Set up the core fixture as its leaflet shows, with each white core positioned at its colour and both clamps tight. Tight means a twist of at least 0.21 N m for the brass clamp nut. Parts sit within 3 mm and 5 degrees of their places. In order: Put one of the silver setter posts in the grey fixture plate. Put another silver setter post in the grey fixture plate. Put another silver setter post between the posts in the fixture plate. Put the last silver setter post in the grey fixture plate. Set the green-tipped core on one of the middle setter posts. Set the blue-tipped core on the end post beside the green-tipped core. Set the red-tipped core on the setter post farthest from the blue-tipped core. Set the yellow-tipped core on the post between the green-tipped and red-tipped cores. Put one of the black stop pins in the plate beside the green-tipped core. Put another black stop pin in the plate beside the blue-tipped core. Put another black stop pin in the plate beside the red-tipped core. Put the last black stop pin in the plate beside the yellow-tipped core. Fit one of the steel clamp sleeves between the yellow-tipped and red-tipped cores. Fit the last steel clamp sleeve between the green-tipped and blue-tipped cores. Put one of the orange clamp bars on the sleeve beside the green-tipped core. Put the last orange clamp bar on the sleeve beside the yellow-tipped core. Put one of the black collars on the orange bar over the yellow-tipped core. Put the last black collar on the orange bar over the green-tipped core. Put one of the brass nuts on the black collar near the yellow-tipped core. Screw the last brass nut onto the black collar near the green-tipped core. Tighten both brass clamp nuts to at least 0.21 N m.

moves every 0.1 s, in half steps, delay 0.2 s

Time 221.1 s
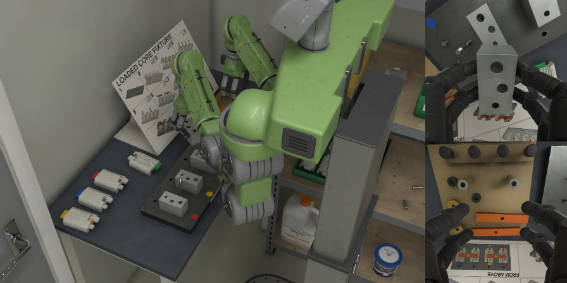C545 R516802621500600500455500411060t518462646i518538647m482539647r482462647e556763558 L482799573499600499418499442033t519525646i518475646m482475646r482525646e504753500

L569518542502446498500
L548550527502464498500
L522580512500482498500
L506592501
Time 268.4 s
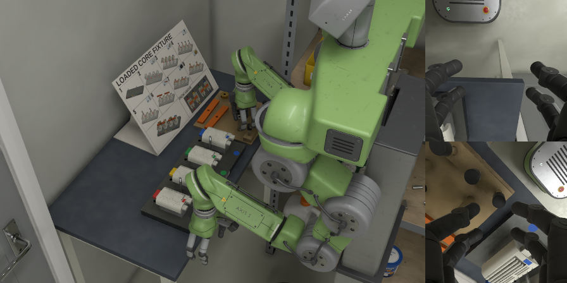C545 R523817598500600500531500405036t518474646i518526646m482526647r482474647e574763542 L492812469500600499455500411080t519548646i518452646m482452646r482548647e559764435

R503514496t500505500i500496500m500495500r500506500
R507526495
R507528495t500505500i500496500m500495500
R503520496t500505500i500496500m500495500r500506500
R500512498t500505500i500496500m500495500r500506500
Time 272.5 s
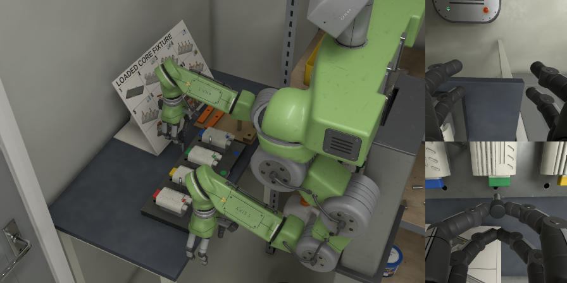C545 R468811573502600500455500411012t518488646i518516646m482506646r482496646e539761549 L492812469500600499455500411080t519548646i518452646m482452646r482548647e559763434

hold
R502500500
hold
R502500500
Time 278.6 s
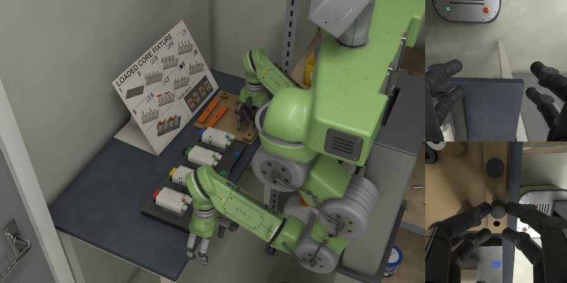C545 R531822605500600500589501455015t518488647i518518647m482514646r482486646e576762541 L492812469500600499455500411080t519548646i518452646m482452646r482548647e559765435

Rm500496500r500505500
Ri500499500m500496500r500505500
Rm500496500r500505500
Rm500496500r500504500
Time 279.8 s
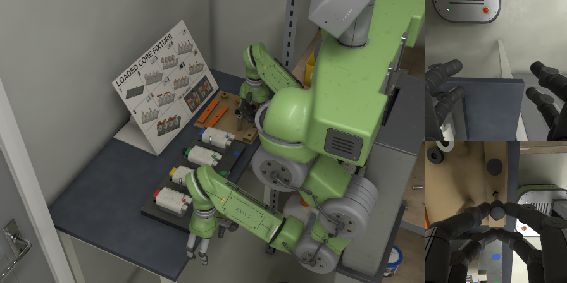C545 R532817605499600500589501455012t518488646i518516646m482506646r482495646e576761541 L492812469500600499455500411080t519548646i518452646m482452646r482548647e559765435

R437434488500554500500t500515493r500521488
R409450485500576500500
R396468480498590500500i500478491
R390476479498596500500
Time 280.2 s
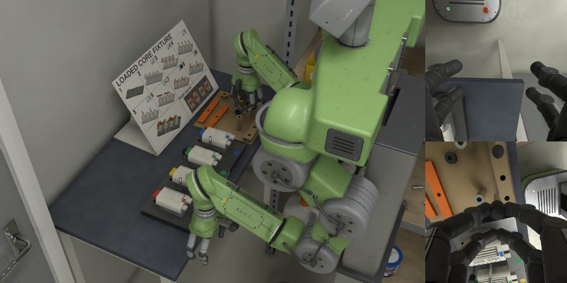C545 R525804604500600501577500437011t518488646i518516646m482506645r482495646e572756545 L492812469500600499455500411080t519548646i518452646m482452646r482548647e559765435

R390478481500596500500
R392480481502596502500
R396482480502594502500
R410502481500582502500
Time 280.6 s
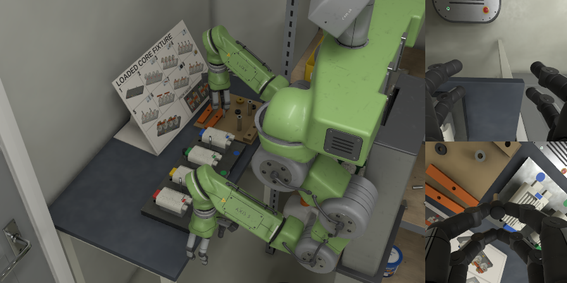C545 R499798599501600500513500401011t518488646i518516646m482506645r482495646e559756552 L492812469500600499455500411080t519548646i518452646m482452646r482548647e559765435

R428528484500566502500
R457564492500542502500e477530504 Le500498500
R482588497502520502500
R498582500
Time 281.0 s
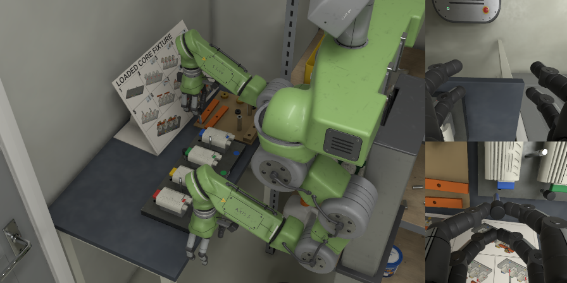C545 R482799596501600500463500407011t518488646i518516646m482506645r482495646e544758557 L492812469500600499455500411080t519548646i518452646m482452646r482548647e559765435

R502556500
R504530499
R504512499500500502500
R502502498500500502500
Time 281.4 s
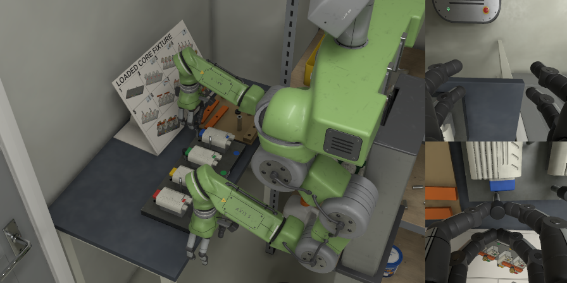C545 R479815596501600500454501411011t518488646i518516646m482506645r482495646e544765556 L492812469500600499455500411080t519548646i518452646m482452646r482548647e559765435

hold
hold
R506500499
R509502498
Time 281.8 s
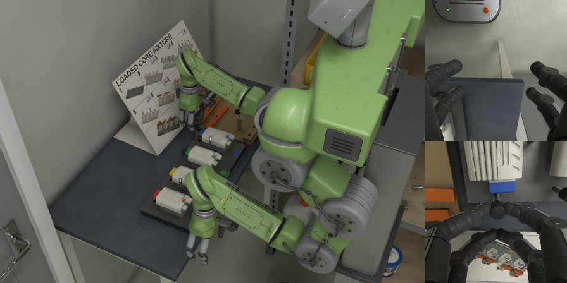C545 R479816595500600500454500411011t518488646i518516646m482506645r482495646e545766556 L492812469500600499455500411080t519548646i518452646m482452646r482548647e559765435

R511504496
R509506496
R507508497
R502508498
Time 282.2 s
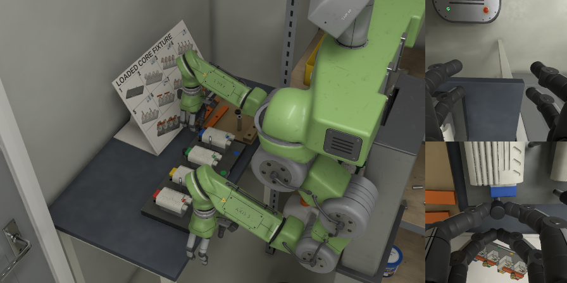C545 R481817595500600500454500411011t518488646i518516646m482506645r482495646e546766556 L492812469500600499455500411080t519548646i518452646m482452646r482548647e559765435

R502510500
R500510500
R502510498
R502508498
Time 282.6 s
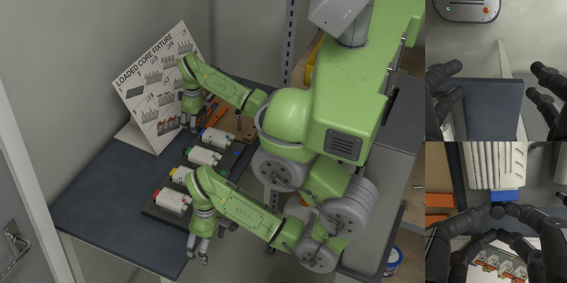C545 R481819595500600500455500411011t518488646i518516646m482506645r482495646e546767555 L492812469500600499455500411080t519548646i518452646m482452646r482548647e559765435

R502508498
R502508500
R502510500
R502510498
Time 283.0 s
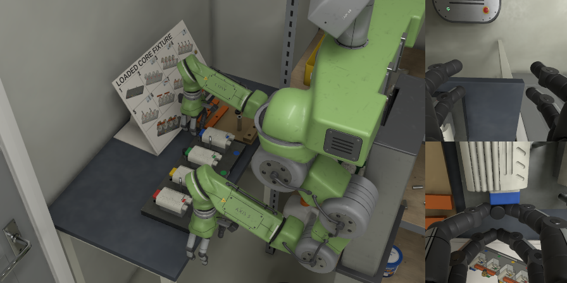C545 R481822595500600500454500411011t518488646i518516646m482506645r482495646e547768555 L492812469500600499455500411080t519548646i518452646m482452646r482548647e559765435

R502506498
hold
hold
hold
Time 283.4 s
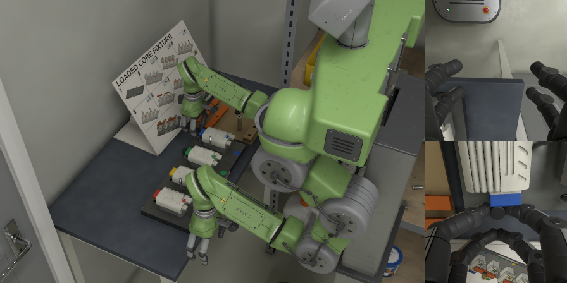C545 R481823595500600500454500411011t519488646i518516646m482506645r482495646e547768555 L492812469500600499455500411080t519548646i518452646m482452646r482548647e559765435

Rt500511495i500483493m500484492r500516492
R502502498t500504499i500494498m500494498r500506498
Rt500499500i500501500m500501500r500499500
Rt500499500i500501500m500501500
Rt500498500i500501500m500502500r500499500
R502496500t500498500i500502500m500502500r500498500
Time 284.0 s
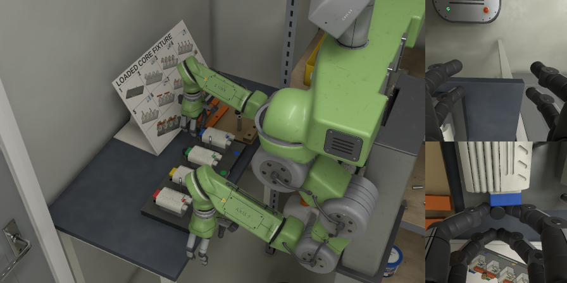C545 R481823595500600500454500411013t519487646i518517646m482507646r482494646e546768555 L492812469500600499455500411080t519548646i518452646m482452646r482548647e559765435

R502480500t500494500i500506500m500507500r500493500
R504462499t500489500i500511500m500515500r500483500
R514446503500490500500t500490500m500516500r500483500
R529440510500476500500i500505500
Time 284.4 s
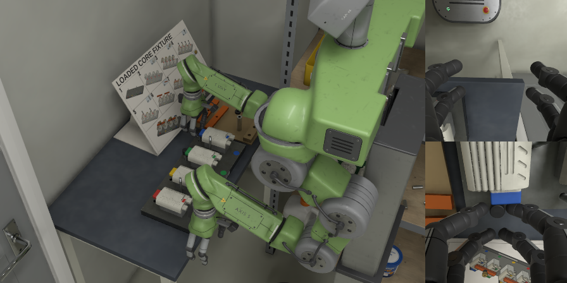C545 R481822595500600500454500411020t519484646i518520646m482510646r482492646e547768555 L492812469500600499455500411080t519548646i518452646m482452646r482548647e559765435

R555456519500456500500i500500501
R580478527500436500500i500498500r500497500
R598494533500422500500
R604502534500416498500
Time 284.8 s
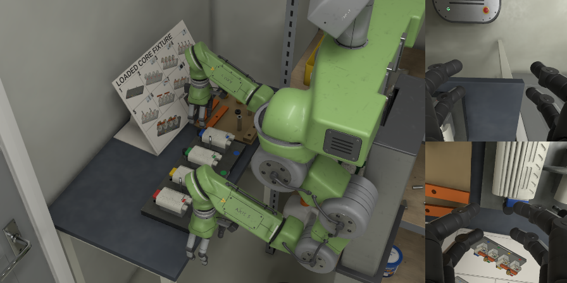C545 R489811598499600500476500403038t519474646i518528647m482525646r482475646e550765555 L492812469501600499455500411080t519548646i518452646m482452646r482548647e559765435

R605506534500414498500
R605506536500414498500
R603506536500416498500
R602508533500418498500
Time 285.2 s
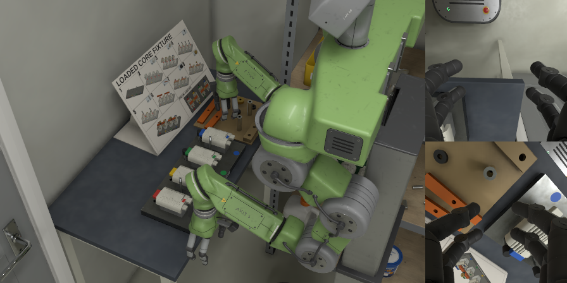C545 R508811604499600500528500404036t519474646i518526646m482526646r482474646e562764552 L492812469500600499455500411080t519548646i518452646m482452646r482548647e559765435

R594510532502424498500
R579514525502434498500
R554518516500456498500
R529522510500476498500
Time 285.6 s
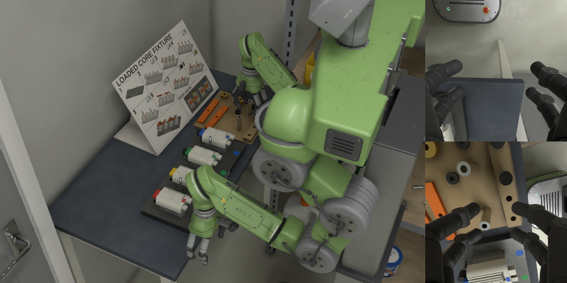C545 R530813613499600500580501440036t519474646i518526646m482526646r482474646e571763549 L492812469500600499455500411080t519548646i518452646m482452646r482548647e559765435

R511514504
R504506501
hold
hold
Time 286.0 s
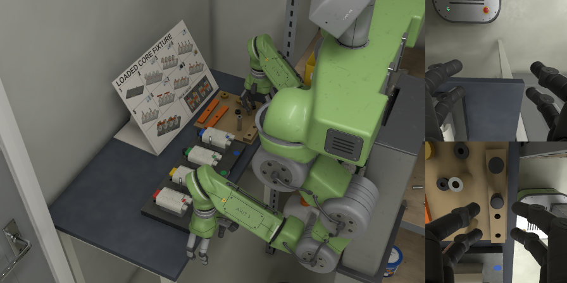C545 R536817615500600500589500454036t519474646i518526646m482526646r482474646e573763548 L492812469500600499455500411080t519548646i518452646m482452646r482548647e559765435

R502512498500498500500t500502500i500498500m500498500r500502500
R504524499t500504500i500495500m500496500r500504500
R504526499t500504500r500504500
R504518501t500504500i500496500m500496500r500504500
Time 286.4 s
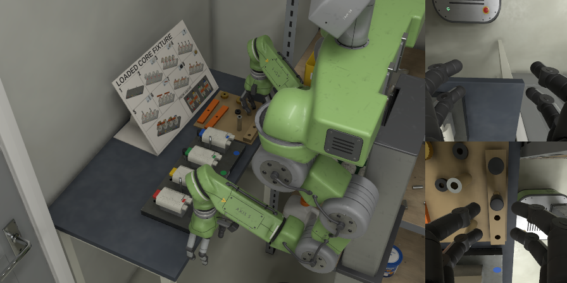C545 R536818615500600500589500455036t519474646i518526646m482526646r482474646e573763548 L492812469500600499455500411080t519548646i518452646m482452646r482548647e559765435

R502512498t500504500i500496500m500496500r500504500
Rt500504500i500496500r500504500
R500500498t500504500i500496500m500496500r500504500
Rt500504500i500496500m500496500r500504500
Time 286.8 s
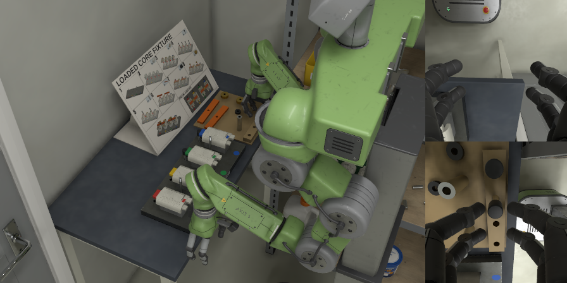C545 R537822615500600500589500455024t519480646i518520646m482520646r482480646e573765547 L492812469500600499455500411080t519548646i518452646m482452646r482548647e559765435

Rt500504500i500496500r500504500
Rt500504500i500496500m500496500r500504500
Rt500499500i500501500r500504500
Rm500496500r500504500
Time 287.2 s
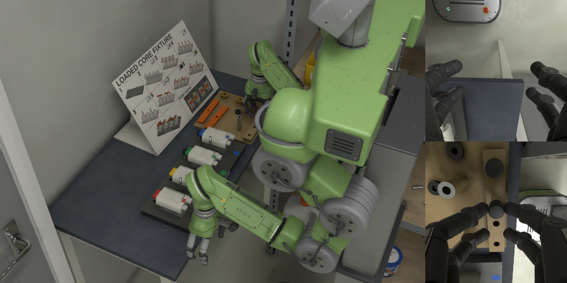C545 R537822615500600500589500455016t519484646i518517647m482517646r482483646e573765547 L492812469500600499455500411080t519548646i518452646m482452646r482548647e559765435

Rm500496501r500504501
Rr500504500
Rm500496500r500505500
Rm500494500r500506500
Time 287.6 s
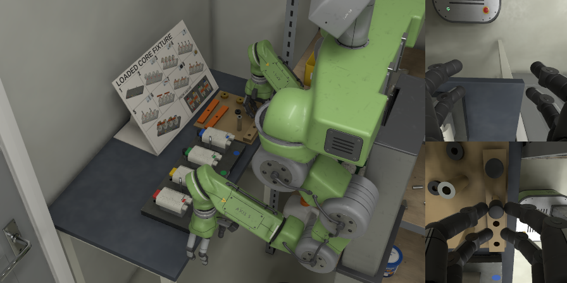C545 R537822615500600500589500455018t519484646i518517647m482512647r482488647e573765547 L492812469500600499455500411080t519548646i518452646m482452646r482548647e559765435

Rm500494500r500505500
R500498500m500495500r500504500
R500490500t500506498i500491497m500492496r500508496
R500480498t500502500i500498500m500497499r500503499
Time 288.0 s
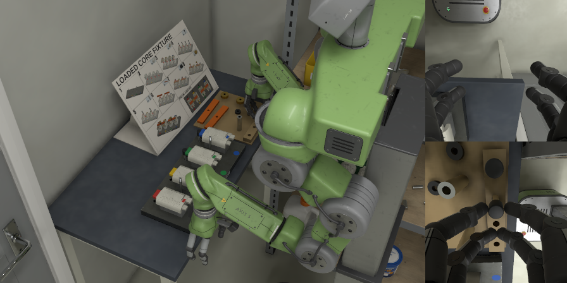C545 R537822615500600500589500455018t519484646i518517647m482508647r482493647e573765547 L492812469500600499455500411080t519548646i518452646m482452646r482548647e559765435

R500474498
R500470498t500504499i500493498m500490496r500510496
R500458498t500511495i500484493m500481490r500519490
R494444497500502500500t500515493i500478490m500474486r500525486
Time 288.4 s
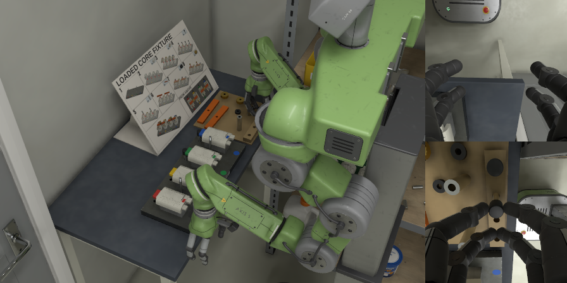C545 R537819615500600500589500455015t519485646i518516647m482507647r482494647e573764547 L492812469500600499455500411080t519548646i518452646m482452646r482548647e559765435

R474436489500510500500m500475486
R463446483500514500500t500498504i500504505m500499500r500501500
R476472489i500504505m500499500
R493492497t500499503i500502504
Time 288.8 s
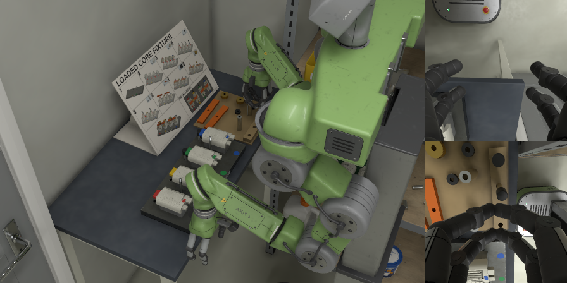C545 R533807613500600501587501451000t519493643i518504642m482505647r482495647e573760548 L492812469500600499455500411080t519548646i518452646m482452646r482548647e559765435

Rt500504500i500497501
Rt500503498i500496498m500493497r500507497
Rt500504498i500494497m500491496r500509496
R506506501500498500500t500496499i500502498m500500498r500500498
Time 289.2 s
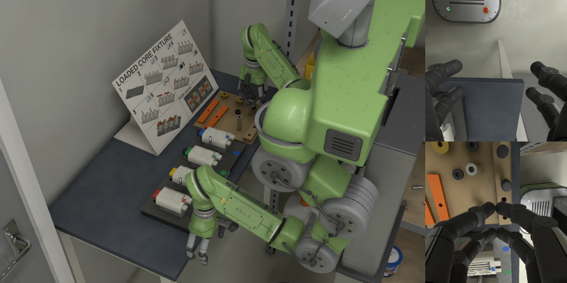C545 R531805613500600500586500449000t519493647i518507647m482507648r482494648e571758549 L492812469500600499455500411080t519548646i518452646m482452646r482548647e559765435

R512514502500496500500t500487500i500514500m500513499r500487499
R519524506500494500500t500482501i500520501m500519500r500480500
R523530506500494500500m500518500
R521534506500494500500r500489500
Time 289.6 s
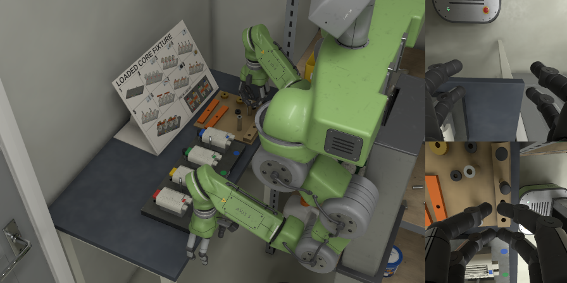C545 R532807613500600500587500451012t519485646i518513646m482512646r482489646e572759549 L492812469500600499455500411080t519548646i518452646m482452646r482548647e559765435

R517534505500494500500
R511528504t500499500
R504518501
R500508498
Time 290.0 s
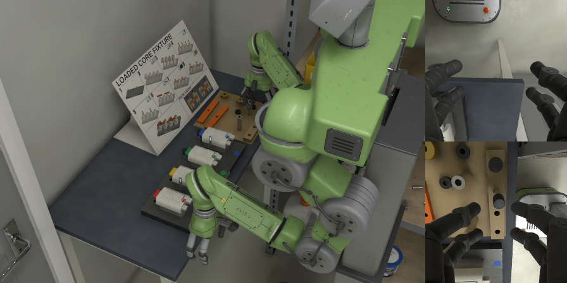C545 R536814615500600499589500455035t519474647i518526647m482526646r482474646e573762548 L492812469500600499455500411080t519548646i518452646m482452646r482548647e559765435

hold
hold
R501514494t500504500i500495500m500497500r500504500
R502528488t500506500i500494500m500496500r500505500
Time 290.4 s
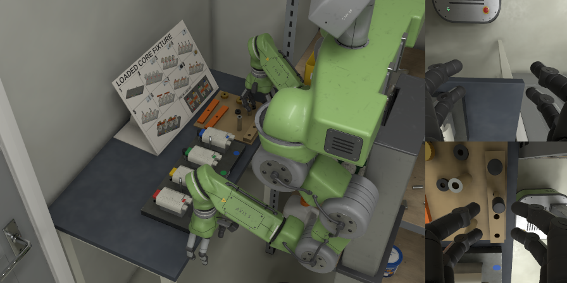C545 R537816615500600500589500455036t519474647i518526647m482526646r482474646e573763548 L492812469500600499455500411080t519548646i518452646m482452646r482548647e559765435

R502530490m500496500
R501522494t500505500i500494500m500496500r500505500
R500512498t500505500i500494500m500496500r500505500
Rt500505500i500494500m500496500
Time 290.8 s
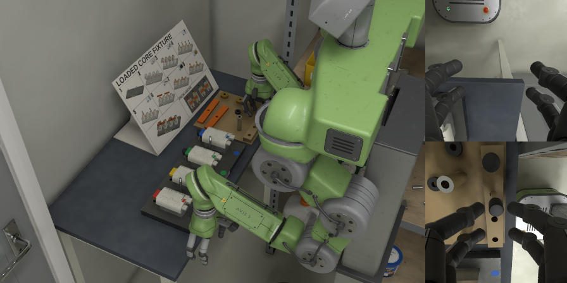C545 R537821613500600500589500455025t519480647i518521647m482523646r482478646e574765546 L492812469500600499455500411080t519548646i518452646m482452646r482548647e559765435

Rt500505500i500494500m500496500r500505500
Rt500506499i500494499m500496500r500505500
Rt500500499i500499499m500496500
R502500498m500496500r500505500
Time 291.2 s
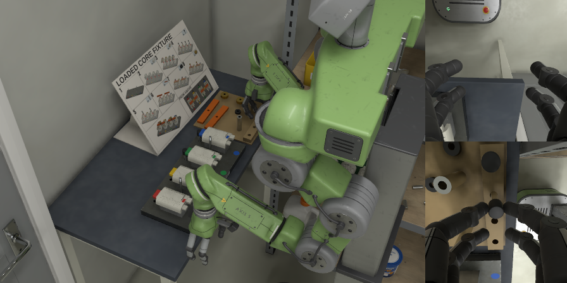C545 R537822613500600500589500455015t519485647i518516647m482518646r482484646e574765546 L492812469500600499455500411080t519548646i518452646m482452646r482548647e559765435

Rm500496500r500505500
Rm500496500r500505500
Rm500496500r500505500
Rt500499500m500496500r500505500
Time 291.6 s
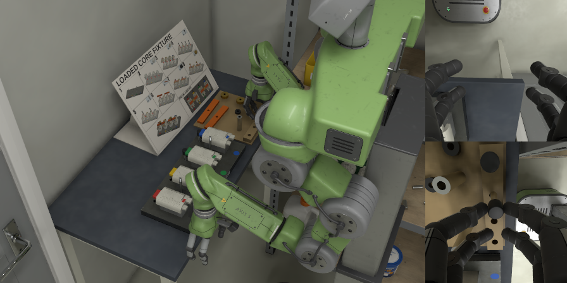C545 R537822613500600500589500455016t519484646i518516647m482514646r482488647e574766546 L492812469500600499455500411080t519548646i518452646m482452646r482548647e559765435

Rm500496500r500505500
Rm500496500
Rm500496500
R500498500m500495500
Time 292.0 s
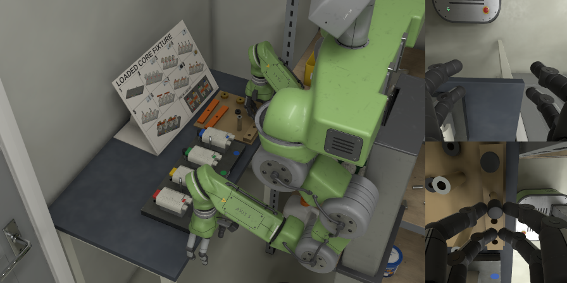C545 R537822613500600500589500455017t519482646i518515647m482509646r482495647e574766546 L492812469500600499455500411080t519548646i518452646m482452646r482548647e559765435

R500490500t500506498i500492497m500492496r500509496
R500480498t500512496i500483494m500484492r500518491
R500474498t500516493i500477489m500478487r500525486
R500470498i500479490
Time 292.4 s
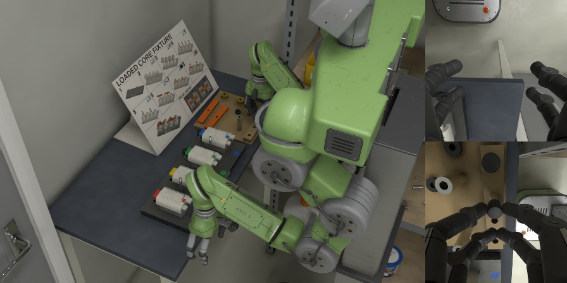C545 R537821613500600500589500455014t519484646i518513646m482507647r482495647e574765546 L492812469500600499455500411080t519548646i518452646m482452646r482548647e559765435

R501460496t500510495i500485492m500479488r500523487
R495446495500502500500t500508497i500488495m500477488
R476438489500508500500t500495504i500507505m500499501r500499500
R476458489500508500500t500497504i500504505m500497501
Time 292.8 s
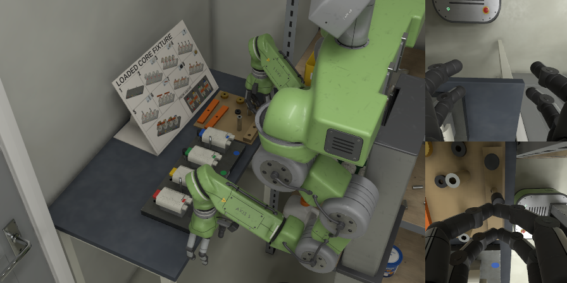C545 R537815613500600500589500455000t519492643i518503642m482507646r482496646e574763546 L492812469500600499455500411080t519548646i518452646m482452646r482548647e559765435

Rt500500502i500502503m500497500
Rt500504500i500498501
Rt500502500i500502500m500502499r500497499
R504502501t500494500i500509500m500508499r500492499
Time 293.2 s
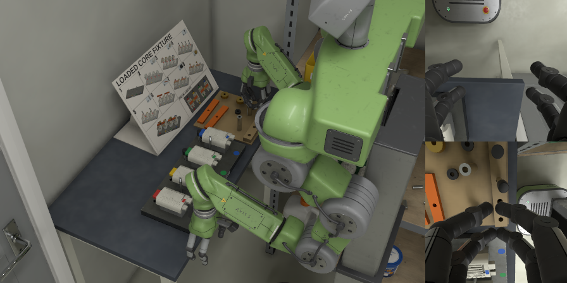C545 R533807612500600500587501451001t519490647i518507646m482507648r482493647e573760547 L492812469500600499455500411080t519548646i518452646m482452646r482548647e559765435

R506508501500498500500t500488500i500514500m500514499r500487499
R512516502500496500500t500484500i500518500m500517500r500483500
R516522503500496500500i500513500m500513500
R515526505500496500500
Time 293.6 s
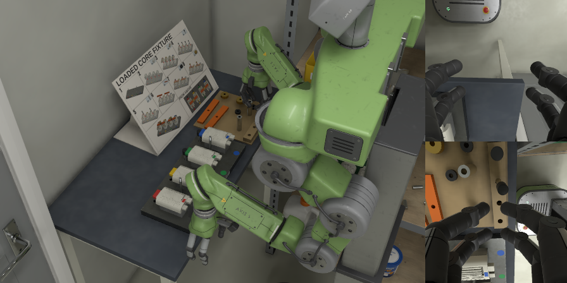C545 R534808612500600500588500452017t519483647i518516646m482516646r482484646e573760547 L492812469500600499455500411080t519548646i518452646m482452646r482548647e559765435

R511528504500496500500
R507526503
R504520501
R502510498
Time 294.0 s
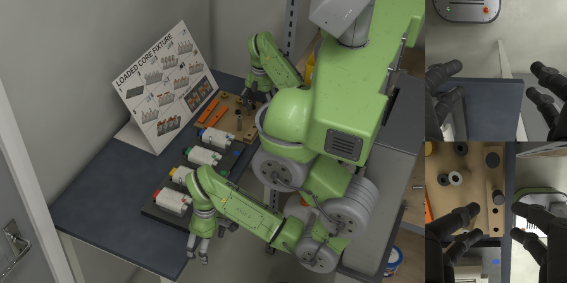C545 R536814613500600500589500454036t519474647i518526646m482526647r482474647e574762547 L492812469500600499455500411080t519548646i518452646m482452646r482548647e559765435

hold
hold
R502514498t500504500i500497500m500496500r500504500
R504530499t500505500i500495500m500495500r500505500
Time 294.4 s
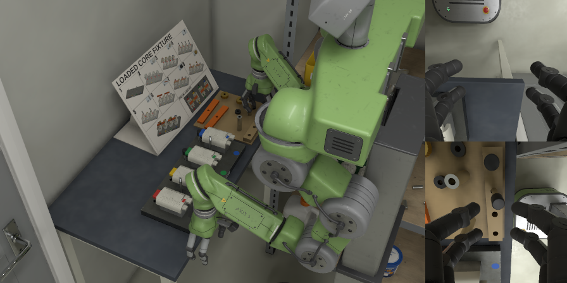C545 R537816613500600500589500454036t519474647i518526646m482526647r482474647e574763547 L492812469500600499455500411080t519548646i518452646m482452646r482548647e559765435

R504530499t500505500m500495500r500505500
R502522498t500505500i500495500m500495500r500505500
R500512498t500505500i500495500m500495500r500505500
Rt500505500m500495500r500505500
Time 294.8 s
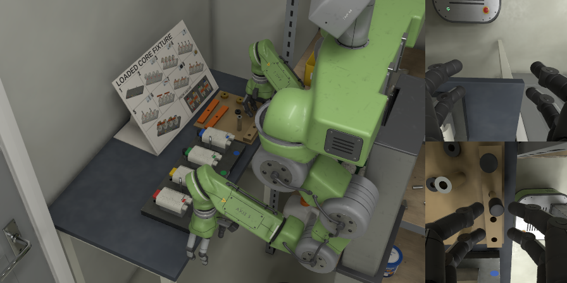C545 R537821613500600500589500454028t519479647i518522646m482522647r482478647e574765546 L492812469500600499455500411080t519548646i518452646m482452646r482548647e559765435

Rt500505500i500495500m500495500r500505500
Rt500505500i500495500m500495500r500505500
Rt499500500m500495500r500505500
Rt500499500i500501500m500495500r500505500
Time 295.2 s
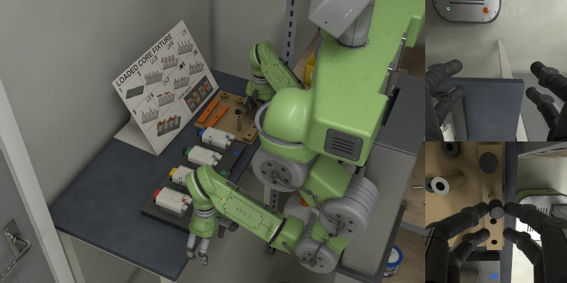C545 R537822613500600500589500454017t519485647i518517646m482516647r482484647e574766546 L492812469500600499455500411080t519548646i518452646m482452646r482548647e559765435

Ri500501500m500495500r500505500
Rm500495500r500505500
Rm500495500r500505500
Rt500501500i500498500m500497500r500503500
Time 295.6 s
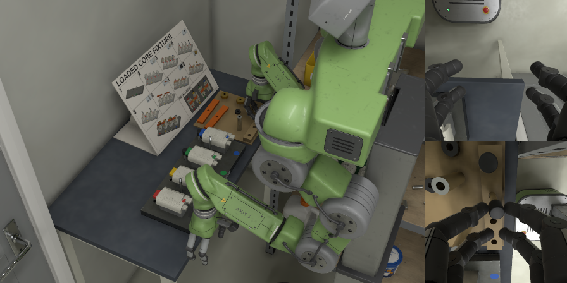C545 R537822613500600500589500454017t518484647i518517647m482510647r482489647e574766546 L492812469500600499455500411080t519548646i518452646m482452646r482548647e559765435

Rt500508497i500489496m500492496r500508496
Rt500514494i500481492m500483491r500517491
Rt500515494i500479491m500481490r500519490
Rm500482490r500518490
